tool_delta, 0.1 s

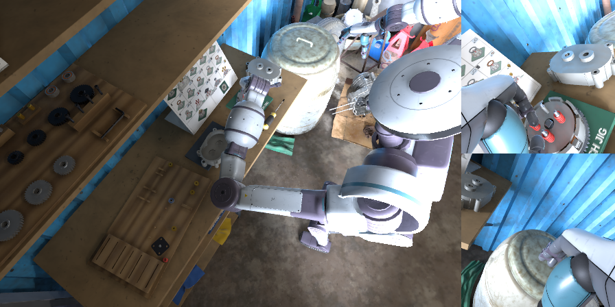R 560 1034 1073, 1 100 0, -68 0 73, 119, tips 21 -14 152, 30 130 154, 6 130 155. L 34 1090 829, -1 100 1, 39 1 -92, 8, tips 24 -38 132, 26 -77 135, 8 -56 80. Base. Camera 1185, -5 90 43, 100 5 0

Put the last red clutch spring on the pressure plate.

R500499500t500500500 L470526479500500499499t500500501i500499500m500501506 B500500500
